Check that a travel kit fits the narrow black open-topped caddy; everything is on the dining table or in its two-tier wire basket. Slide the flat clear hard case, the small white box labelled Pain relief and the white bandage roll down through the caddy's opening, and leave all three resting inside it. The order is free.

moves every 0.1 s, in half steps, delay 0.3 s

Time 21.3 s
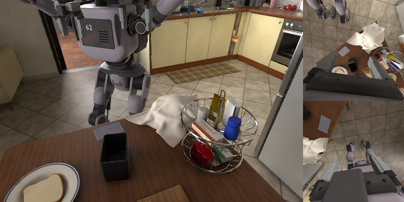C533 R414549461500600501409500540094e353506499 L485537434499600501591501460094e540501476

hold
L502500498
L509498493498494502500
L520496487495486503500
L534496477495478505500
L549496469493468507500e522518515
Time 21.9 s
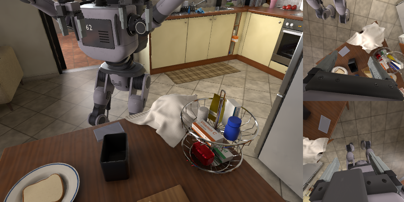C533 R414549461500600501409500540094e353506499 L485537434499600500592501460094e541502476

L562498463491460509500e527524520
L575500459490454511500e534534519
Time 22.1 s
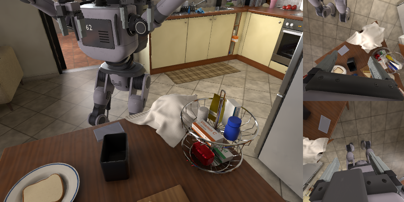C533 R414549461500600501409500540094e353506499 L488537432498600498594502466094e543503477

L588506454492446511500e536542515
L598516454494440513500e536550514
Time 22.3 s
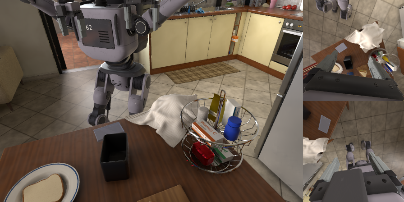C533 R414549460500600501409500540094e353506499 L493537429495600495598504478094e546506479

L604528455496438514500e537558512
L605542457500436514500e533564507
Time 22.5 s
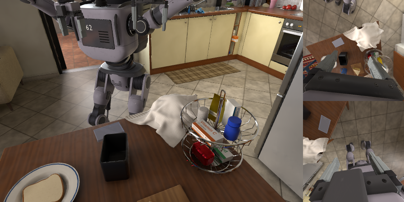C533 R414549461500600501409500540094e353506499 L502537424492599491600507495094e549510481

L603556459504434513500e528568502
L595568460506434513500e521570493
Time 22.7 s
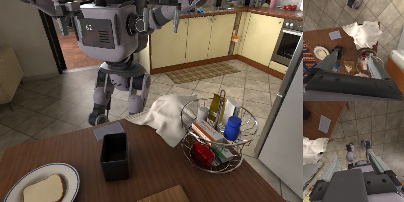C533 R414549461500600501409500540094e353506499 L512539419489599488598513518094e553517482

L583578460509438509500e515570484
L571584460511440508500e507570477
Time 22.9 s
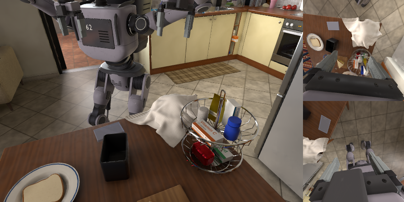C533 R414549461500600501409500540094e353506499 L523544415487598485590518540094e556524482

L555588460514444504500e499564465
L540586461516448500500e494560461
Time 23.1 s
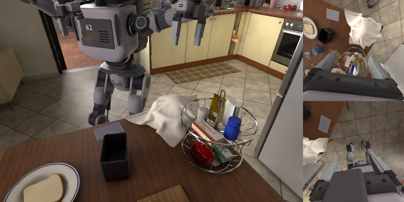C533 R414549461500600501409500540094e353506499 L532552410486598485577520560094e558531480

L526580461515454496500e486550457
L514572462513458492500e480542455
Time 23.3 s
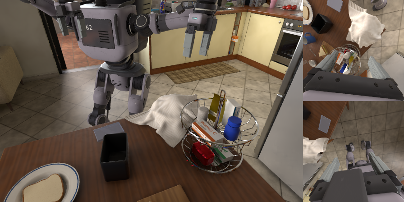C533 R414549461500600501409500540094e353506499 L539561406486598487562519576094e558538477

Re500500500 L508562463512462490500e477532454
L502548462510468487500e476524456
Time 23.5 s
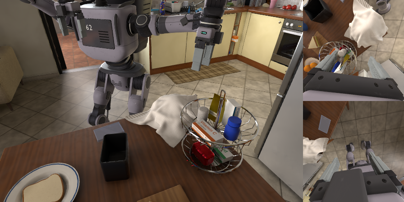C533 R414549460500600501409500540094e353506499 L542570402489599490547514587094e557544473

L497532463506472485500e476516458
L495526469504476484500e477510464
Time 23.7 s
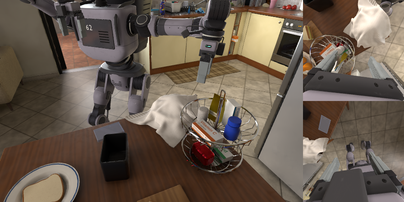C533 R414549461500600501409500540094e353506499 L544577398493600494534508594094e554548468

L496516473502480486500e480504471
L497510477502484488500e481500475
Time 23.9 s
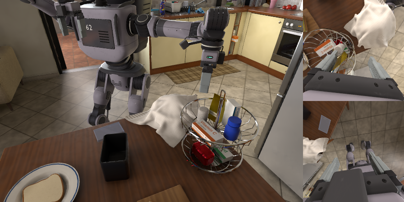C533 R414549461500600501409500540094e353505499 L543581394499600497524503597094e551550463

L497504481501488490500e485498480
L498502488499492492500
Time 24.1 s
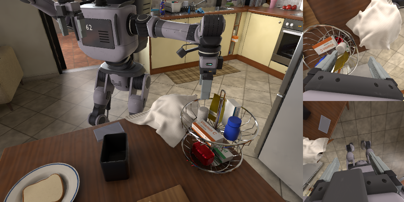C533 R414549460500600501409500540094e353506499 L543584390505600498516501599094e549550460

L499500494499496494500
L500500498500498498500
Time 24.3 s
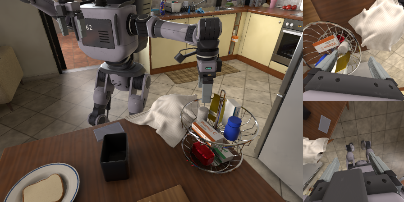C533 R414549461500600501409500540094e353506499 L542584388509600499510500599094e547550457

hold
hold
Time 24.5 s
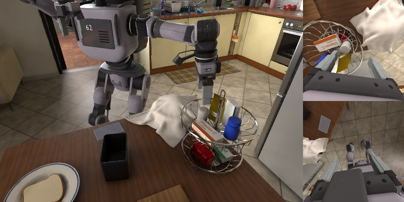C533 R414549460500600501409500540094e353506499 L542584387512599499508500600094e546550457

L500500500500500500460
L499504492500500500460
